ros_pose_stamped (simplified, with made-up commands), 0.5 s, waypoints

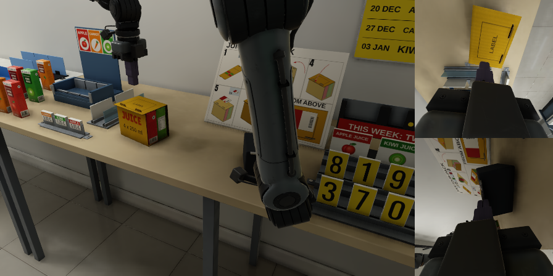R 294 -202 79, 60 79 -13, -8 -10 -99, 0. L 133 256 179, 0 0 -100, -95 -32 0, 0. Base. Camera -181 -636 458, 49 74 -46, 83 -55 1
right_pose: {position: {x: 0.2938, y: -0.2019, z: 0.0789}, orientation: {x: -0.713, y: 0.240, z: -0.210, w: 0.625}}
right_gripper: {position: 0.0003}
left_pose: {position: {x: 0.1330, y: 0.2558, z: 0.1788}, orientation: {x: -0.811, y: 0.585, z: 0.001, w: 0.002}}
left_gripper: {position: 0.0000}
base: {forward: 0.0000, left: 0.0000, turn_left: 0.000}

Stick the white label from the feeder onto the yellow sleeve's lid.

right_pose: {position: {x: 0.2857, y: -0.2063, z: 0.1297}, orientation: {x: -0.716, y: 0.239, z: -0.206, w: 0.622}}
right_gripper: {position: 0.0000}
left_pose: {position: {x: 0.1331, y: 0.2558, z: 0.1790}, orientation: {x: -0.811, y: 0.585, z: 0.001, w: 0.002}}
base: {forward: 0.0000, left: 0.0002, turn_left: 0.000}
